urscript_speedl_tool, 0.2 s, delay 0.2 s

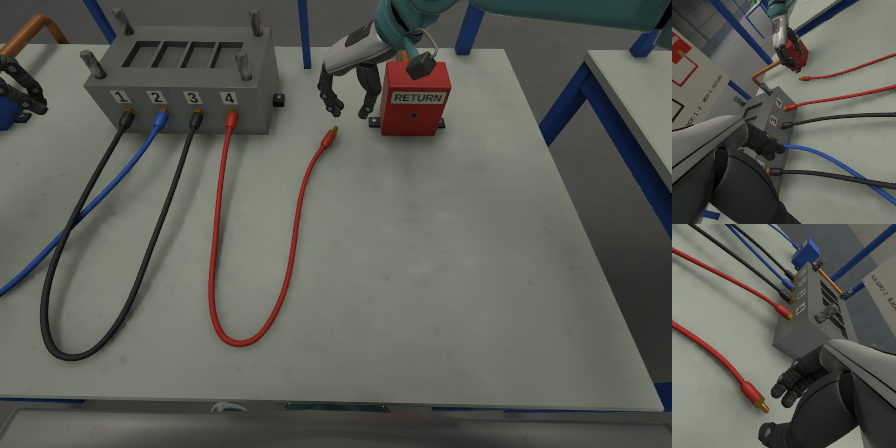R 23 343 425, 6 100 6, -94 3 34, 27, tips 15 26 124, 23 68 126, 6 68 126. L -413 255 291, 0 100 0, -78 0 -63, 96, tips 15 12 123, 21 -104 125, 4 -107 125. Base. Head 1 59. Camera 420, 0 86 51, 100 0 0

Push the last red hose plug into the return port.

speedl(in_tool([0.000, 0.018, 0.005, -0.03, -0.01, 0.06]), a=5) # right
rq_move(182) # right
set_thumb([0.000, 0.000, 0.000]) # right
set_index([0.000, 0.000, 0.000]) # right
set_middle([0.000, 0.000, 0.000]) # right
speedl(in_tool([0.000, 0.000, 0.000, 0.00, 0.00, 0.00]), a=5) # left
rq_move(0) # left
set_thumb([0.000, 0.000, 0.000]) # left
set_index([0.000, 0.000, 0.000]) # left
set_middle([0.000, 0.000, 0.000]) # left
set_base([0.000, 0.000, 0.00])
set_head([0.00, 0.00])
